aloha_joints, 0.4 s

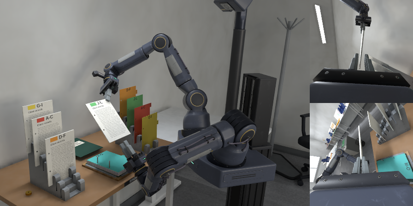R joints 12 26 -21 87 50 83 113, 501 -268 350, 24 83 -50, 44 -55 -71, 3. L joints 12 103 21 89 100 101 -121, 450 -93 182, 44 -55 71, 44 -55 -71, 18. Torso joints 576. Base. Camera 718 1175 746, -29 -92 -27, -95 29 4
[0.211, 1.792, 0.360, 1.545, 1.737, 1.765, -2.107, 0.16, 0.214, 0.450, -0.365, 1.510, 0.871, 1.446, 1.976, 0.03, 0.576, 0.000, 0.000, 0.000]

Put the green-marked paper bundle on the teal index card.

[0.174, 1.762, 0.415, 1.541, 1.782, 1.714, -2.099, 0.16, 0.215, 0.450, -0.364, 1.511, 0.873, 1.447, 1.975, 0.00, 0.576, 0.000, 0.000, 0.000]
